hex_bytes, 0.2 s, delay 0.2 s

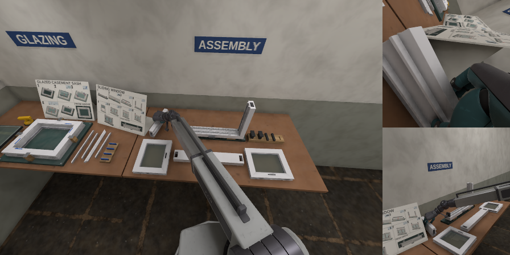R -246 824 805, -11 87 47, -95 -24 22, 27, tips 15 24 122, 24 66 123, 7 65 123, -8 29 70, -16 30 61. Base. Head 5 48. Camera 873, 0 74 67, 100 0 0

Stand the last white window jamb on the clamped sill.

7947F772D7B97717B0DE38008008008008008008008008008018007ED7FD80C7EF800800800800800
